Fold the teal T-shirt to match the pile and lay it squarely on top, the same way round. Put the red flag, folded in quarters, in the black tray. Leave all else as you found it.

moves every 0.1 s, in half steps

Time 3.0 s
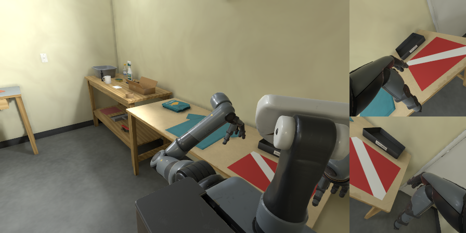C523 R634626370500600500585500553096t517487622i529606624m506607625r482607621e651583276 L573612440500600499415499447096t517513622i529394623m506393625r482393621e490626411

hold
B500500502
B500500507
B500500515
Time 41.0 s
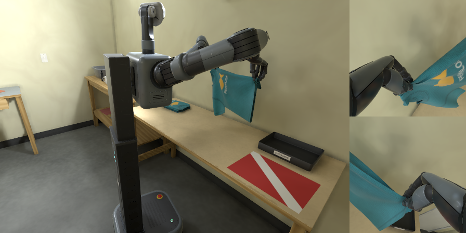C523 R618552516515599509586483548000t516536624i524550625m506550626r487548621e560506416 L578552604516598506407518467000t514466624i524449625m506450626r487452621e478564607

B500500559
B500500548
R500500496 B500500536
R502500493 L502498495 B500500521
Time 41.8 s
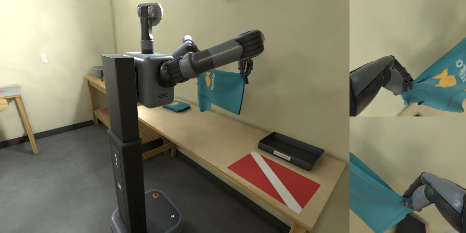C523 R611552543513599511577483562000t516536624i524550625m506550626r487548621e570506434 L556552623515598509414518452000t514466624i524449625m506450626r487452621e457564609

hold
L498500501500502500500
hold
L500498500500500500500
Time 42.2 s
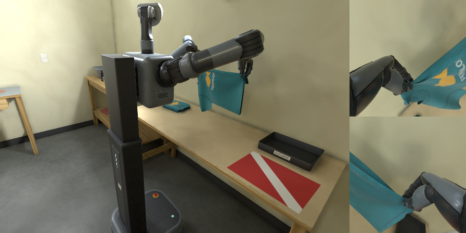C523 R611552543513599511577483562000t516536624i524550625m506550626r487548621e570506434 L556552623515598509414518453000t514466624i524449625m506450626r487452621e457564609

hold
hold
hold
hold
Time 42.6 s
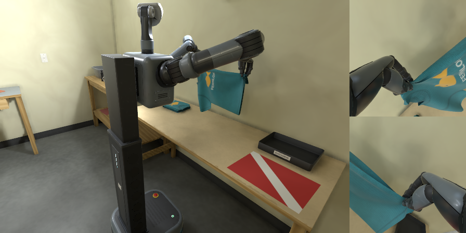C523 R611552543513599511577483562000t516536624i524550625m506550626r487548621e570506434 L557552623515598509414517452000t514466624i524449625m506450626r487452621e457564609

hold
hold
hold
hold
hold
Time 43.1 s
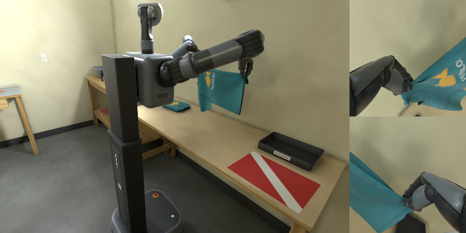C523 R611552543513599511577483562000t516536624i524550625m506550626r487548621e570506434 L557552623515598509414517452000t514466624i524449625m506450626r487452621e457564609

hold
hold
R509502505501500497500 L509502505501498497500
R520504513503498497500 L517504510503498497500
R531508520505498496500 L528508517504498494500
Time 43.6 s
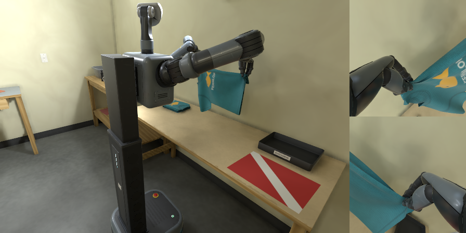C523 R613552544514598512576481562000t516536624i524550625m506550626r487548621e570507435 L558552624516598510415519452000t514466624i524449625m506450626r487452621e458564608

R540510525506498493500 L535510523503496492500
R543510526506498493500 L537508524503494492500
R542508524506498493500 L535508523506494493500
R540508525505498491500 L535508523505496491500
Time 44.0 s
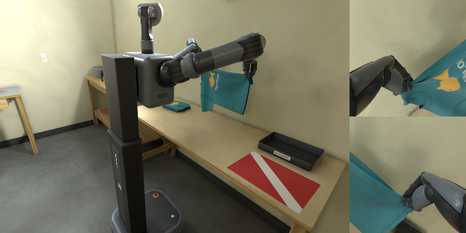C523 R623555550518597516574476562000t516536624i524550625m506550626r487548621e573509440 L567554629521597514417525449000t514466624i524449625m506450626r487452621e462565607

R540506525507498491500 L535508523505496491500
R540508525508498493500 L535508523505494491500
R540510525506498493500 L535510523505494491500
R543510526506498493500 L537510522505496491500
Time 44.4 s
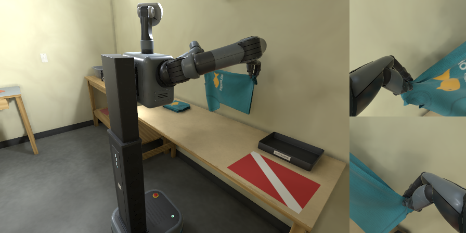C523 R632556556523595521572469562000t516536624i524549625m506550626r487548621e575512446 L575556635526595518421531447000t514466624i524449625m506450626r487452621e466565606

R543508526507498491500 L536508525507496491500
R540508525507498491500 L535510523507494491500
R540508525506498493500 L534510521505494491500
R535506523506500493500 L531506518503496492500
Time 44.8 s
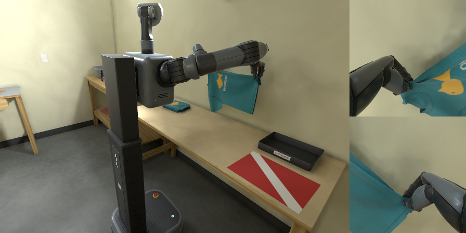C523 R641558561528593525569462562000t516536624i524549625m506551626r487548621e577516453 L583558640531592523425538446000t514465624i524449625m506449627r487452621e471565604

R529506519506500493500 L526506518504498494500
R522504513 L518504512504498494500
R514500507503498497500 L509502507
R505500502 L503500503
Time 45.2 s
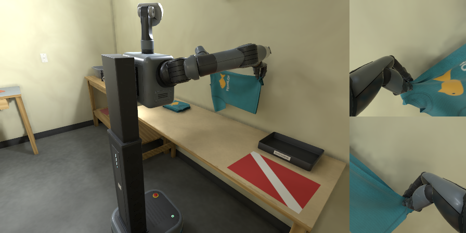C523 R646560565531591527568459561000t516536624i524549625m506551626r487548621e577518457 L587560643533591525427542445000t514465624i524449625m506449627r487452621e473564602

hold
hold
hold
hold
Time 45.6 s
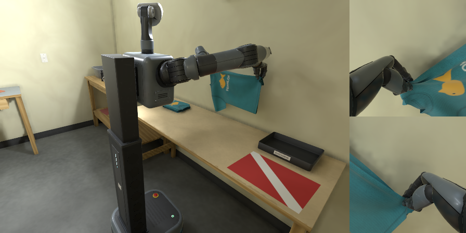C523 R647560565531591528567458561000t516536624i524549625m506551626r487548621e578519457 L588559643534591525427542446000t514465624i524449625m506449627r487452621e473564602

hold
hold
R494510496e499494498 L495510498
R491524493500498500500 L491524493
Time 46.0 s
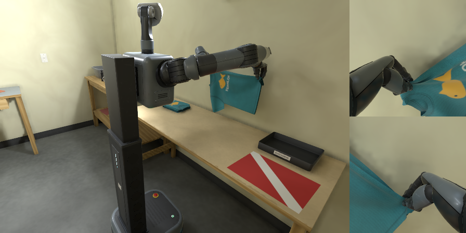C523 R647561565531591528567458561000t516536624i524549625m506551626r487548621e577518456 L588560643534591525427542446000t514465624i524449625m506449627r487452621e473565602

R486536491500496500500 L486536491
R481544486500496500500 L482544488
R481546484500496500500 L481548486
R481546484500496500500 L481548484
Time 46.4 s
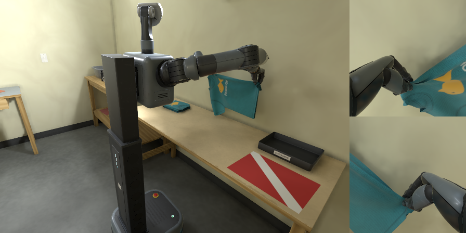C523 R643570562531591529565458563000t516536624i524549625m506550626r487548621e578520453 L584570640534591525428542445000t514465624i524449625m506449627r487452621e468572601

R478546483500496500500 L478544483e470526499
R475542480500496500500 L476542482e465524499
R472538479 L472538479
R469538476500498500500 L470538478
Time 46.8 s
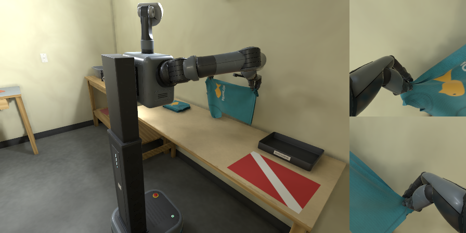C523 R639578559530590530564457564000t516536624i524549625m506550626r487548621e578521448 L580578637534591525428542446000t514465624i524449625m506449627r487452621e461577601

R468536474500498500500 L467536476500502500500
R469536476498498501500 L467534476
R469534476498498501500 L469536476
R469536476500496500500 L469538476500502500500
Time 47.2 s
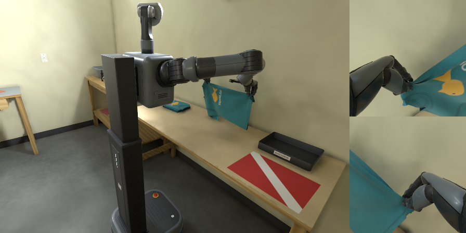C523 R632586553530591530563458565000t516536624i524549625m506550626r487548621e577524442 L572586631534590525427543446000t514465624i524449625m506449627r487452621e452584599

R469536476 L469536476
R468536474 L469534476
R469534476500498500500 L469534476500502500500
R469536476 L467538476
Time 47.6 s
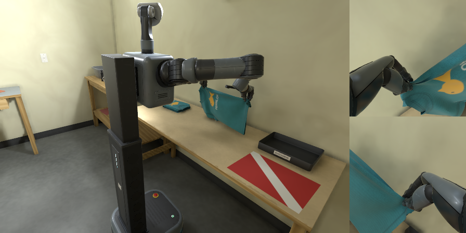C523 R624595547529590531562457566000t516536624i524549625m506550626r487548621e576527436 L565595625535590525426543447000t514465624i524449625m506449627r487452621e444589596

R467534476498498501500 L468536478
R466536475 L467536476e461512489
R469536476500498500500 L469536476500502500500e461510489
R469536476 L469536476
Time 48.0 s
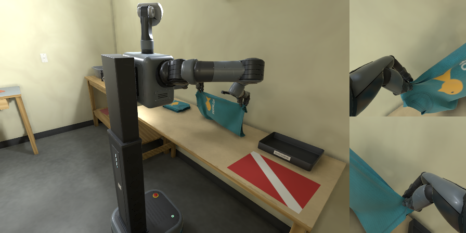C523 R617603542529591531561458567000t516536624i524549625m506550626r487548621e575531431 L558603620535590525426543448000t514465624i524449625m506449627r487452621e435592593

R468536474500498500500 L469536476
R468536474500496500500 L469536476500502500500
R469538476e493526477 L467538476
R468536478500498500500e483554464 L467536476501502502500e477502485
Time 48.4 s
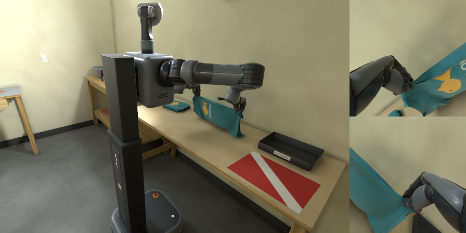C523 R610612537528591532560458568000t516536624i524549625m506550626r487548621e573536427 L550611615535590524426543449000t514465624i524449625m506449627r487452621e427595588

R467536476e475578452 L469536476e467512481
R468536474500498500500e465588449 L469536476500502500500
R470534473e457588450 L469534476
R469534476502498499500e451584453 L467534476
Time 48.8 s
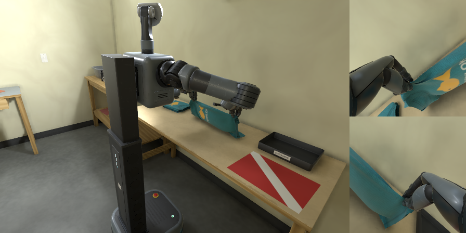C523 R602619531527591532559458569000t516536624i524549625m506550626r487548621e566553416 L543619609535591524425542450000t514465624i524449625m506449627r487452621e419597583

R469536476e445584459 L467538476
R471536475500498500500e440578463 L469536476500502500500
R471536475e436572469 L469536476
R469536476e435564472 L469536476
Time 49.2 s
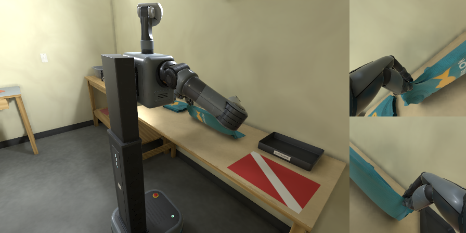C523 R596627526527591532558458570000t516536624i524549625m506550626r487548621e553571408 L536627604535591524424542450000t514465624i524449625m506449627r487452621e411599577

R468536474e435556476 L467536476
R469536476502498499500e435546478 L467536476500502500500
R469536476e439540481 L469536476
R469536476500498500500e440534483 L469538476
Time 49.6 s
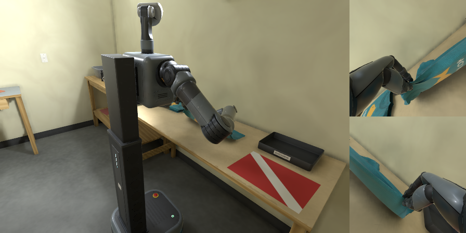C523 R588635520527591533557458570000t516536624i524549625m506550626r487548621e539581404 L529635599535591523424542451000t514465624i524449625m506449627r487452621e404599569

R471534475e443528486 L470536478
R471536475e445522487 L469536476498502501500
R469536476500498500500e448518488 L467538476
R467536476e451514489 L467538476
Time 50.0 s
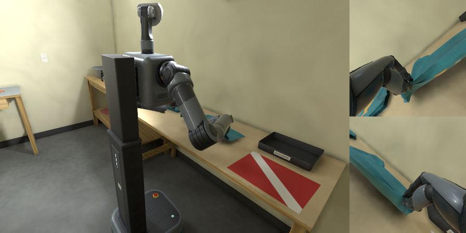C523 R582643515526591533556458571000t516536624i524549625m506550626r487548621e527586401 L522643593535591522423542451000t514465624i524449625m506449627r487452621e399599562

R467538476e453510490 L467536476
R469536476e456508492 L470536478
R474532478500498500500e463506493 L473532481
R478526483 L478526483
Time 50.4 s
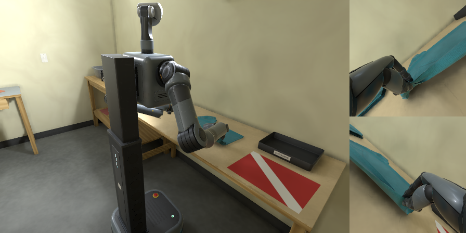C523 R575650511526591533556458571000t516536624i524549625m506550626r487548621e517589399 L516650589535591522423542451000t514465624i524449625m506449627r487452621e394599552

R485520489 L484520487
R491512493 L489514494
R494506496 L495508498
hold
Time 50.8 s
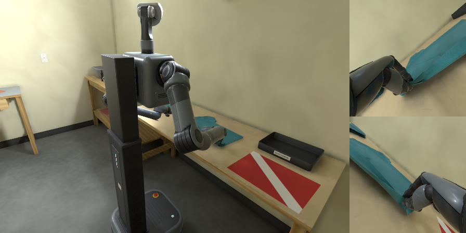C523 R572654508526591533555458572000t516536624i524549625m506550626r487548621e514589398 L513654586535591522423542451000t514465624i524449625m506449627r487452621e393599547

R500500500
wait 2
Rt506537481i498478489m500488493 Lt508461481i498523489m500514492
Rt504525489i499490495m500497496r499507502 Lt506473489i499511495m500504495r499493501
Rt501499498i501511500m500510498r498518502 Lt503499497i501491500m500489498r498479502
Rt501480500i502526500m500524501r498528501 Lt503517500i502475500m500476499r497470501
Rt501475501i502525500m500526500r498521499 Lt503523500i502476499m500475499r498480499
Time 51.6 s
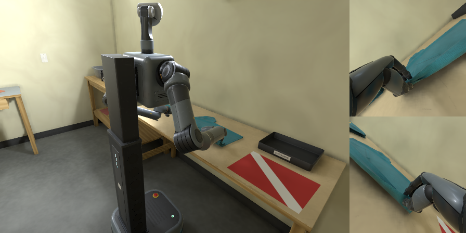C523 R572654508526591533555458572010t517534623i525560625m506561624r486564622e514589398 L513654586535591522423542451010t516466623i525440625m506439625r486434623e393599547

Rt500478500i502521499r499510499 Lt501522501i502480499
Rt500492500i501508500m500508499r499506499 Lt500509499i501492499m500493499r500496498
Ri500502500m500501500 Lt500502500
Rt500501500
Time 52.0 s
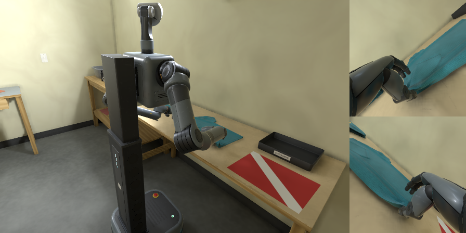C523 R572654508526591533555458572049t517514624i527579625m506579625r485576621e514589398 L513654586535591522423542451048t517486623i526421624m506421624r485423621e393599547

hold
hold
hold
R500488500498498501500 L500486500499500503500
R503474501495496504500 L503472501498500505500
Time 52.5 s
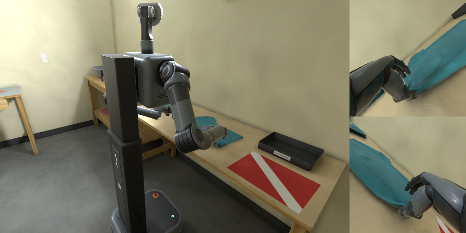C523 R572653508525591533555459572047t517515624i526579625m506578625r485578621e515588398 L513653586535591522423541451048t517486624i526421624m506422624r485422621e393598549

R506462504491496506500 L506462504494500507500
R509456507490496508500 L509456507493500509500
R513454512490498508500 L514454509494500511500
R517454515490500508500 L518452512494500511500
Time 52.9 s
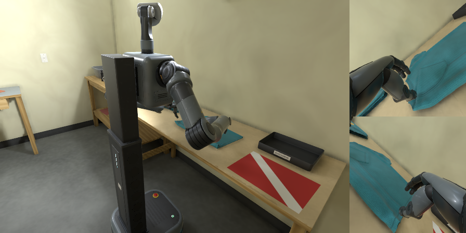C523 R574643510519595526556467576047t517515624i526579625m506578625r485579621e525582396 L515643588528594517420533449047t517486624i526421624m506422624r485422621e393595561

R517454517490500506500 L519454514492500512500
R517454515488498507500 L519454514492500512500e525488563
R516460513490498508500e558470510 L518460512495500510500
R513466510491500506500e547472510 L514466509497502508500
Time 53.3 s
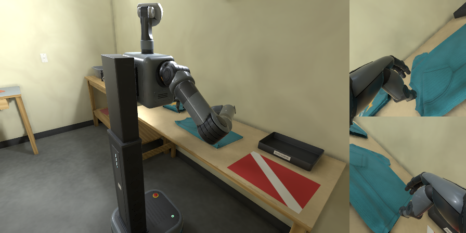C523 R578635513514597520557476579047t517515624i526579625m506578625r485579621e536578399 L518635591521597513418525448047t517486624i526421624m506422624r485422621e399593574

R511476506e529482508 L509474507496502506500
R506484504497500503500e517492506 L507482506497500503500
R503492501e508498503 L503492503
Re501500502
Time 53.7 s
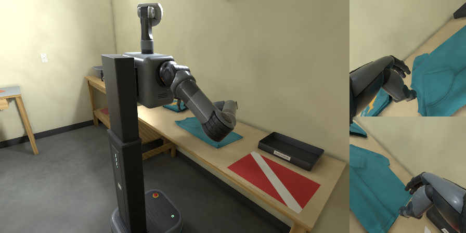C523 R579631513512598517557479579047t517515624i526579625m506578625r485579621e541575400 L520631592518598511417521448047t517486624i526421624m506422624r485422621e401593578

hold
hold
hold
R499500503501502502500
R496498506505504507500e503500501
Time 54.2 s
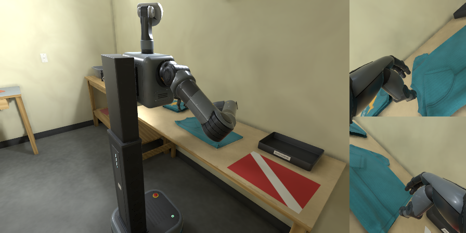C523 R579631513512598517557479579047t517515624i526579625m506578625r485579621e540576400 L520631592518598511417521448047t517486624i526421624m506422624r485422621e401592578

R492498507509506512500
R489496511512510519500e505496502
R485494517515516528500e509498505
R483490522520520535500e507500506
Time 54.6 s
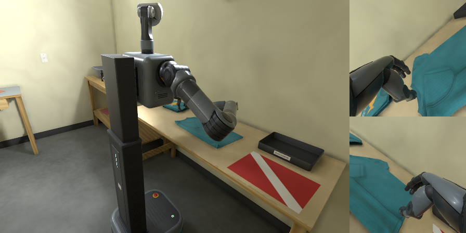C523 R576630517499597525567482572047t517515624i526579625m506578625r485579621e542575401 L520631592518598511417521448047t517486624i526421624m506422624r485422621e401592578

R482488526523524542500e507500506
R484482530526528550500e509500507
R486478531528532555500e509500507
R487474533531536561500e509500507
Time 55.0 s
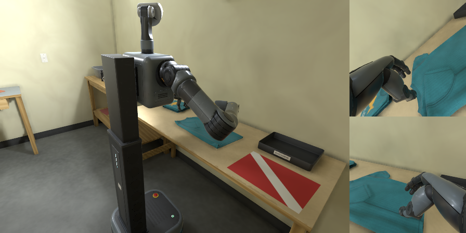C523 R572626524473584547585497553047t517515624i526579625m506578625r485579621e543575402 L520631592518598511417521448047t517486624i526421624m506422624r485422621e401592578

R494468533533540567500e512498508
R502462533534542575500e512498508
R513458533534546581500e513500510 L500498500
R521458532534550586500e513500512
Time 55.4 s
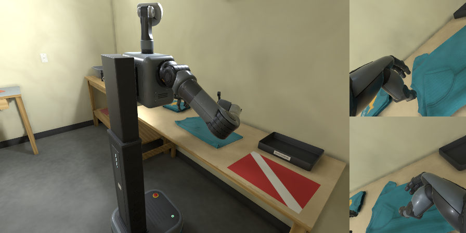C523 R572616533456546577588538528047t517515624i526579625m506578625r485579621e546575404 L520631592518598511417521448047t517486624i526421624m506422624r485422621e401592578

R533456530533552590500e513500512
R544452525536554596500e511500513
R554452524538556597500e511502513
R565450522543558603500e512504515
